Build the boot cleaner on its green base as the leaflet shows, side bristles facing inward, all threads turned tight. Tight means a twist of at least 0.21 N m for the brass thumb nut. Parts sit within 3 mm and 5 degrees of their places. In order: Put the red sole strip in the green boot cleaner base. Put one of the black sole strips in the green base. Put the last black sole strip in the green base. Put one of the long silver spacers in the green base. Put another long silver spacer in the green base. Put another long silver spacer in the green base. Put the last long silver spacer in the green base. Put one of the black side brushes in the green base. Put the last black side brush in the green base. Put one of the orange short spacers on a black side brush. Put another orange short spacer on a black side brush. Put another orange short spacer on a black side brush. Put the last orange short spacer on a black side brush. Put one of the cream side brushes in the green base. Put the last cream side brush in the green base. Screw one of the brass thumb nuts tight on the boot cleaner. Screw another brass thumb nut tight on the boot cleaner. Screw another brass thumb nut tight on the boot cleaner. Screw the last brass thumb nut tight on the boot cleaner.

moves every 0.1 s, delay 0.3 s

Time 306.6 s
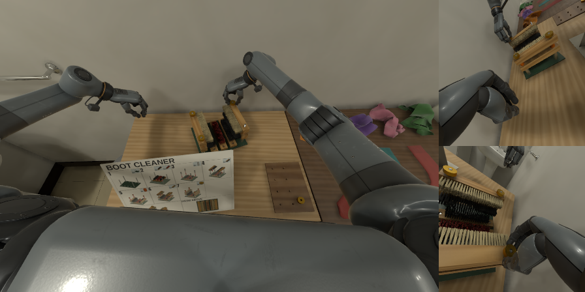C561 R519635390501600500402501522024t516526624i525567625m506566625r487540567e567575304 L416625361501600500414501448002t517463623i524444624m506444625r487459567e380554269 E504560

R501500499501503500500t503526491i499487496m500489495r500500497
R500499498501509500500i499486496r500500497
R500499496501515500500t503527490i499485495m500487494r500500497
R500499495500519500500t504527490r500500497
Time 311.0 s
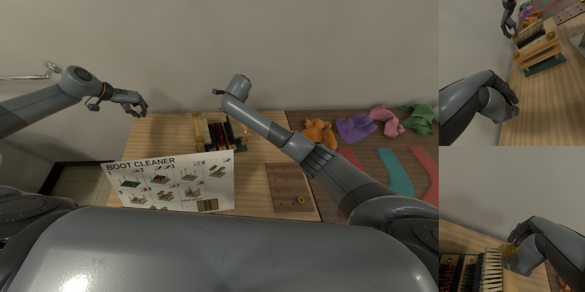C561 R523635383501600501521499598037t517524623i526578625m506578625r487541559e575596289 L416625361501600500414501448002t517463623i524444624m506444625r487459567e380554269 E504560

R501499500500466500500r500500502
R501500500500466501500
R501500501500466501500
R501499500500466500500
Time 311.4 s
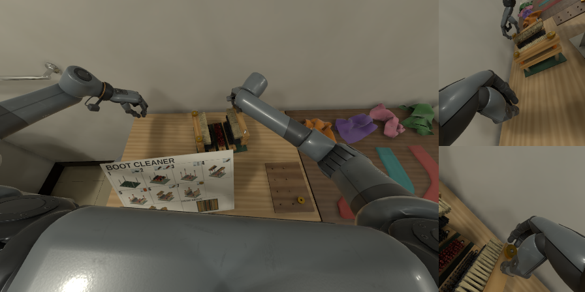C561 R523635382501600501471500596041t517518624i526575625m506575625r487540566e585592288 L416625361501600500414501448002t517463623i524444624m506444625r487459567e380554269 E504560

R501499500500466500500
R501500501499467500500
R501500501499466500500
R500499500500466500500
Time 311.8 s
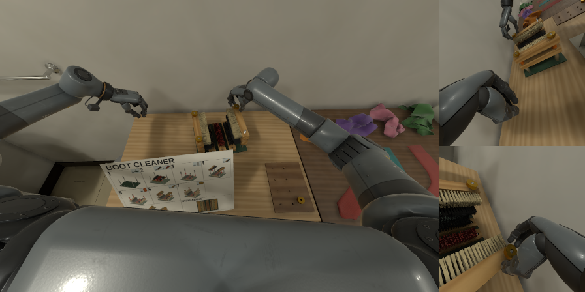C561 R523635382501600501428500570039t517519623i526575625m506575625r487540566e589585291 L416625361501600500414501448002t517463623i524444624m506444625r487459567e379554269 E504560

R500499500500466500500
R500499500500468500500
R500499500500480501500
R500500500500493500500
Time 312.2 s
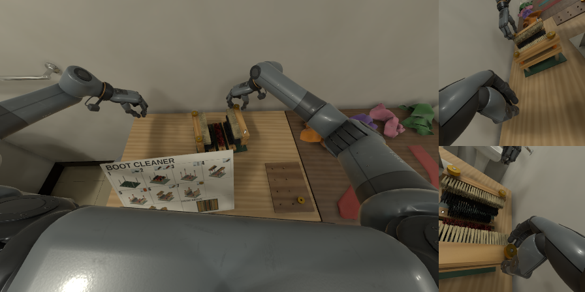C561 R524635382501600501404500527039t517519623i526575625m506575625r487540566e583579298 L416625361501600500415501448002t517463623i524444624m506444625r487459567e379554269 E504560

hold
hold
R501499500500500500500t500502500i500497500m500497500
R500500500t500504500i500495500m500495500
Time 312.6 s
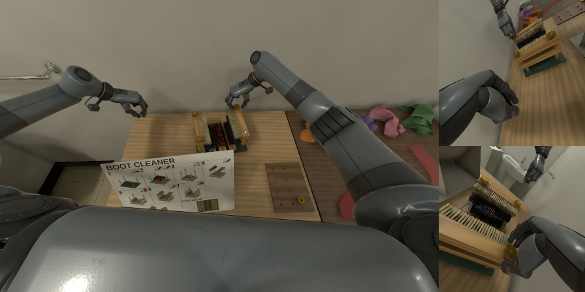C561 R524635383500600501400500497039t517519623i526575625m506575625r487540566e574574303 L416625361501600500415501448002t517463623i524444624m506444625r487459567e380554269 E504560

Rm500495500
Rt500504500i500495500m500495500
Rt500504500i500495500m500495500
Ri500495500m500495500
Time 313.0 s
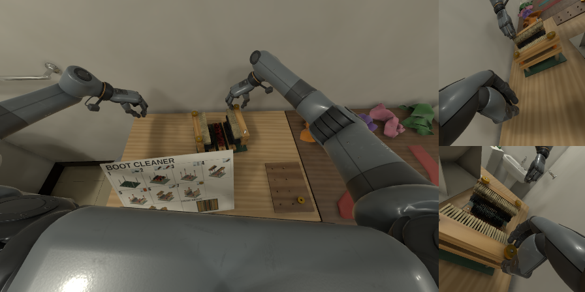C561 R524635383500600501400500497036t517520623i526573625m506572625r487540566e573574303 L416625361501600500414501448002t517463623i524444624m506444625r487459567e379554269 E504560

Rt500504500i500495500m500499500
Rt500504500i500501500
Rt500504500i500501500
Rt500506499i500495499m500495498
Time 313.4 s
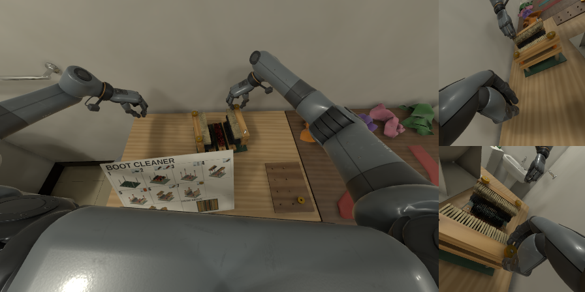C561 R524635383500600501400500497026t517525623i525567625m506567625r487540566e573574303 L416625361501600500414501448002t517463623i524444624m506444625r487459567e380554269 E504560

Rt502518495i499487497m500488496r500500497
Rt502524492i499483495m500485494
R500499500500501500500r500500497
R501499500500507500500t503524491m500486494r500500497
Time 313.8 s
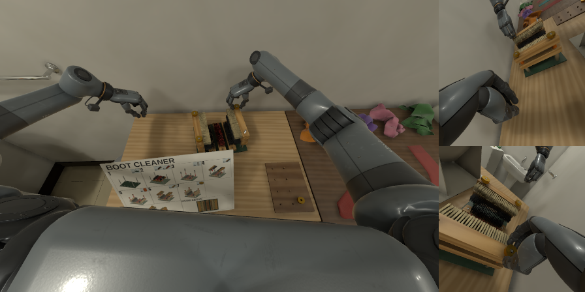C561 R524635383500600501400500497023t517528624i525568625m506568625r487540566e573574303 L416625361501600500414501448002t517463623i524444624m506444625r487459567e380554269 E504560

R501499500500513500500m500486495r500500497
R501499500500520500500t504526490i499485495
R500499500500525499500t504529488i499483494m500484493r500500497
R500499500500529500500t504532486i498481493m500482492e526508485
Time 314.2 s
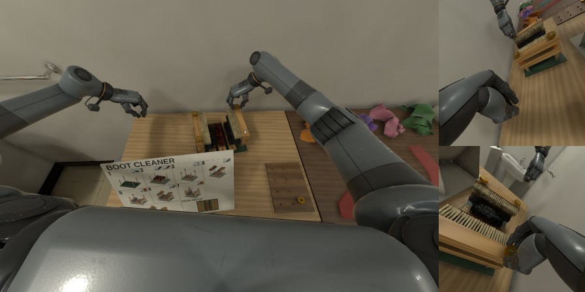C561 R524635382500600501400500501020t516528623i525565625m506565624r487541563e575575302 L416625361501600500414501448002t517463623i524444624m506444625r487459567e380554269 E504560

R500499500500533500500t504534486i498480493r500501497
R500499500500535500500t504531488i499482494m500483493
R500499500501535500500t505534485i498480493m500482492r500501498
R500499500501536500500r500501499
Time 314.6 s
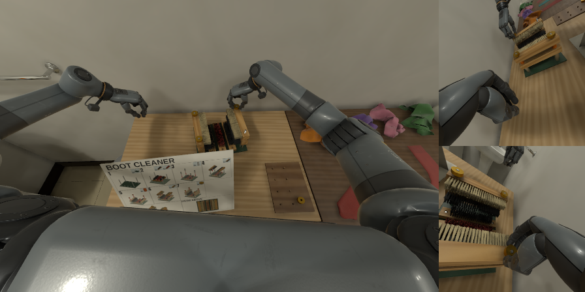C561 R523635382501600500406501535019t517529623i525565625m506565625r487541559e585579297 L416625361501600500414501448002t517463623i524444624m506444625r487459567e380554269 E504560

R500499500500536501500r500501499
R500499500500535501500
R500499500500535500500
R500499500500536499500
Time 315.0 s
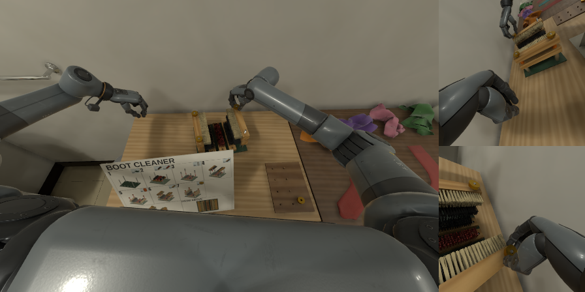C561 R523635382501600500436500577019t517529623i525565625m506565625r487542557e590584291 L416625361501600500414501448002t517463623i524444624m506444625r487459567e380554269 E504560

R500499500500536499500
R500499500500535500500
R500499500500535500500
R500499500500535500500
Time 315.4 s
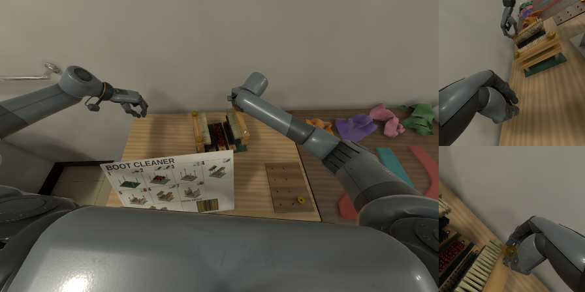C561 R523635382500600500483500599019t517529623i525565625m506565625r486543557e585591289 L416625361501600500414501448002t517463623i524444624m506444625r487459567e380554269 E504560

R500499500500535500500t504528489i499483494m500485493
R500499500500535499500t503524492i499486496m500487495
R500499500500535499500e466492511
R500499500500532500500i499486495
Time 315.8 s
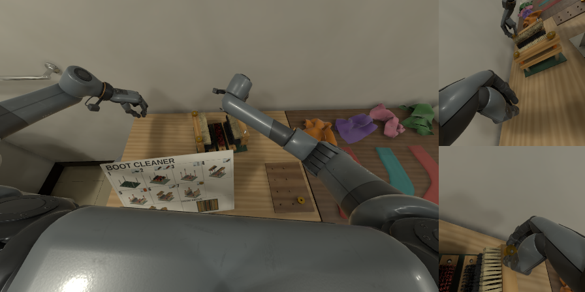C561 R523635383500600500535500594019t517529623i525565625m506565625r486543557e573594291 L416625361501600500414501448002t517463623i524444624m506444625r487459567e380554269 E504560

R500499500500527500500t503525491
R500499499500516500500
R500499499t504529489i499484495m500486494
Rt504526490i499485495
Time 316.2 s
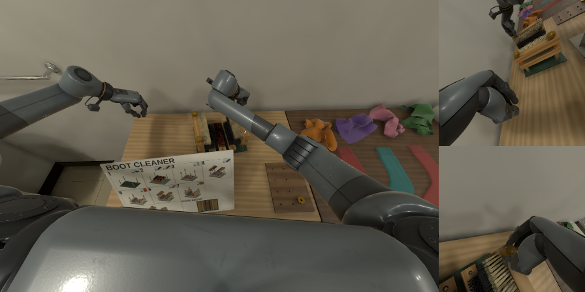C561 R523635383500600500576500565020t517528623i525565625m506565625r486543557e559592295 L416625361501600500414501448002t517463623i524444624m506444625r487459567e380554269 E504560

Rt504525491m500487494
R500499499500500500500t503519494i499489497m500490496
Rt500507499i500496499m500497499
R500498500t499500500i500501500m500501500
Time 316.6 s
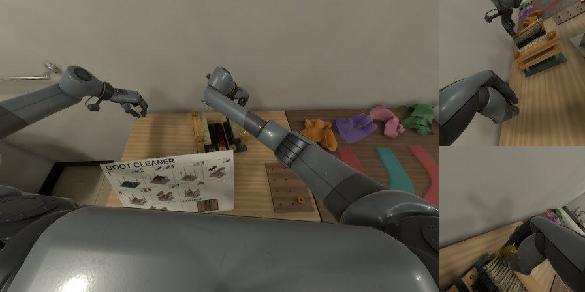C561 R523635383500600500585500553020t517528623i525565625m506565625r486543557e554590296 L416625361501600500414501448002t517463623i524444624m506444625r487459567e380554269 E504560

Rt499499500i500501500m500501500
R500499500500498500500t500499500i500502500m500502500
R500500500500486500500t500498500i500502500m500502500
R500500500500474500500t500495499i500505499m500505499r500499502
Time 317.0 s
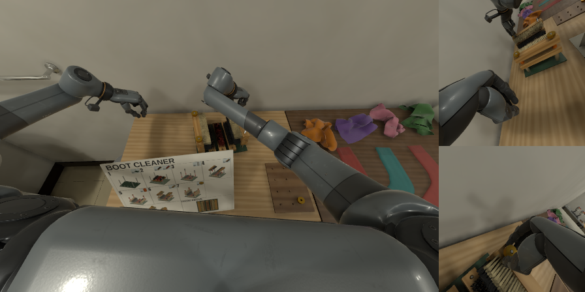C561 R523635383500600500585500553022t517527624i525566625m506566625r486543557e554590296 L416625361501600500414501448002t517463623i524444624m506444625r487459567e380554269 E504560

R501501499500468500500t500492500i501507500m500508499r500499505
R501501499500467500500t500494500m500506500r500499505e536505492
R500500499500467500500m500503500r500499506
R500499499500467500500i500501500r500499505
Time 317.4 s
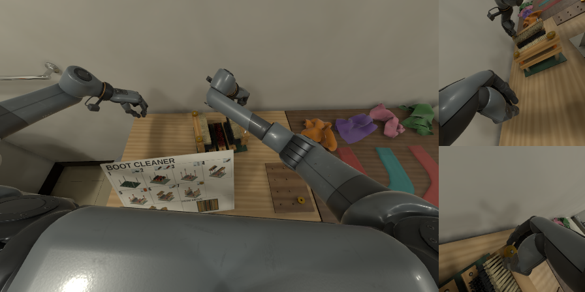C561 R523635383501600500573499569028t517525624i525569625m506569625r486542557e560592294 L416625361501600500414501448002t517463623i524444624m506444625r487459567e380554269 E504560

R500500499500467501500r500499504
R501500499500467501500r500500503
R501500499500468500500
R501499500499468500500r500500501e522488499
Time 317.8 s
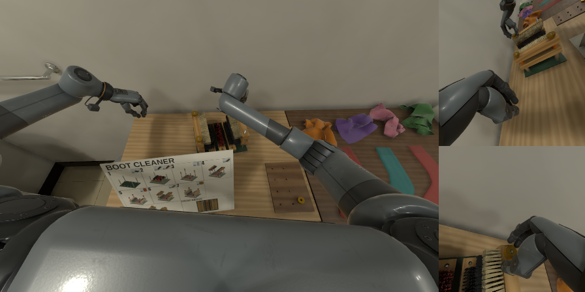C561 R523635383501600500531499595039t517519624i526574625m506575625r487541564e574594291 L416625361501600500414501448002t517463623i524444624m506444625r487459567e379554269 E504560

R501499500499467501500
R501499500500467501500
R501500500500467501500
R501500500500468500500
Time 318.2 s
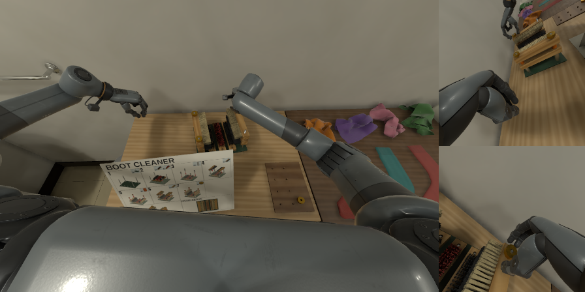C561 R523635382502600500483500599039t517519624i526574625m506574625r487540567e584591289 L416625361501600500414501448002t517463623i524444624m506444625r487459567e379554269 E504560

R501500500500467500500
R501499501500467500500
R501499501499467500500
R500500500499467500500
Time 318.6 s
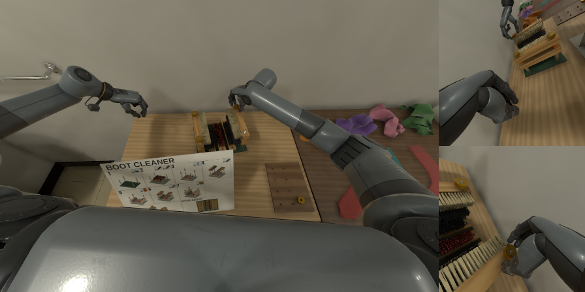C561 R523635382501600501439500579039t517519624i526574625m506574625r487540567e590585291 L416625361501600500415501448002t517463623i524444624m506444625r487459567e379554269 E504560

R500500500500467500500
R500500500500467500500
R500499500500467500500
R500499500500469500500
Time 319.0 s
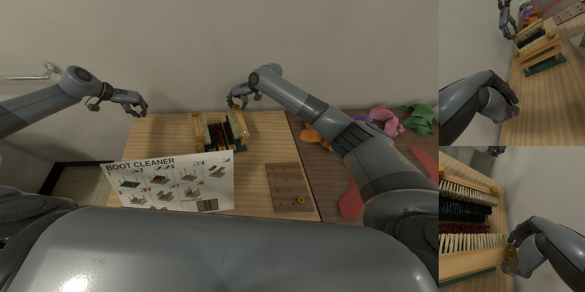C561 R523635383501600501409501541039t517519624i526574625m506574625r487540567e586579296 L416625361501600500414501448002t517463623i524444624m506444625r487459567e379554269 E504560

R500499499500480500500
R500500499
R502501500500499499500
R502500500
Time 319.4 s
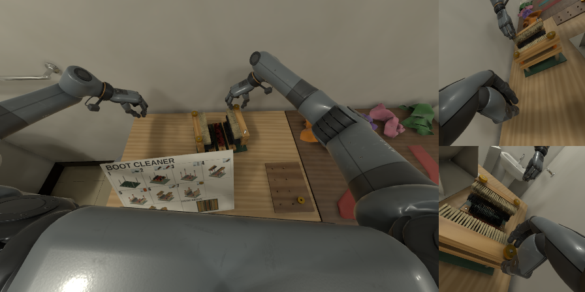C561 R524635383500600501400500495039t517519624i526574625m506574625r487540567e572573304 L416625361501600500415501448002t517463623i524444624m506444625r487459567e379554269 E504560

hold
R500500500t500503500i500496500m500497500
Rt500505500i499494500m500495500
Rt500505500m500495500
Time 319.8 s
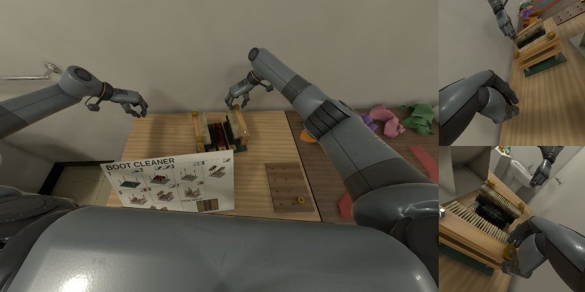C561 R524635383500600501401500488039t517519624i526574625m506574625r487540567e569571305 L416625361501600500414501448002t517463623i524444624m506444625r487459567e379554269 E504560

Rt500504500i499494500m500495500
Rt500504500i499494500m500495500
Rt500504500i499494500m500495500
Rt500504500i500499499m500495500
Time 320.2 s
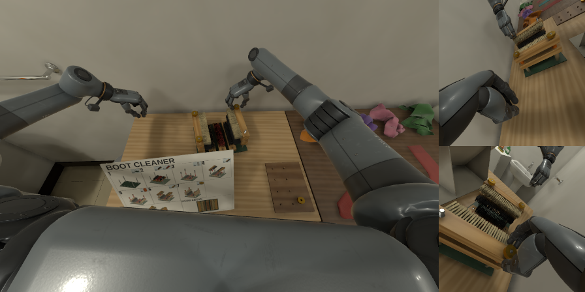C561 R524635383501600501401501488031t517522624i526569625m506570625r487540567e569571305 L416625361501600500414501448002t517463623i524444624m506444625r487459567e380554269 E504560

Rt501500500i500497499m500499500
Rt501513496i499491497m500494497r500500499
Rt503526491i499484495m500488494r500500497
R501500500500501500500t502527490i499483495m500487494
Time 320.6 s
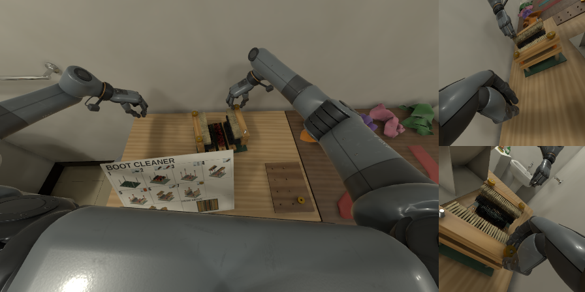C561 R524635383501600501401501488024t517525624i525566625m506566625r487540567e569571305 L416625361501600500414501448002t517463623i524444624m506444625r487459567e380554269 E504560

R500500500500507500500t503529489i499482494m500486494r500500497
R500500501500513500500t503530488i498481494m500485494r500500497
R500500501500519500500t504534486i498480493m500483493r500500497
R500500501500525500500r500500497e530510487
R500501501500530500500r500500497
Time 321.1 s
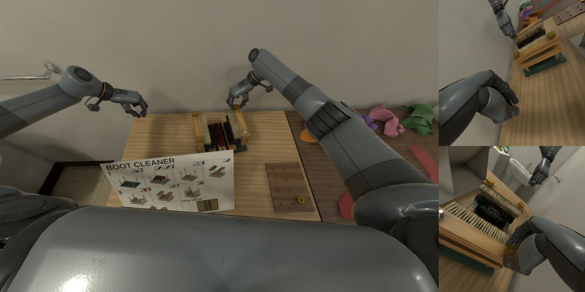C561 R524635383501600501400501492020t517528623i525564625m506565624r487540564e571572304 L416625361501600500414501448002t517463623i524444624m506444625r487459567e380554269 E504560

R501501501500534501500
R501501501500536501500i499482493r500501497
R501501501500536500500
R500501501501535500500
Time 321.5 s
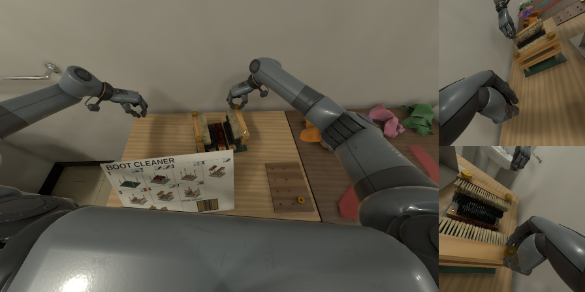C561 R523635382501600500404501526019t516528623i525563625m506564624r487540560e583577299 L416625362501600500414501448002t517463623i524444624m506444625r487459567e380554269 E504560

R500501501501535500500r500501499
R500500501500535500500
R500501501500536500500
R500501500501536500500
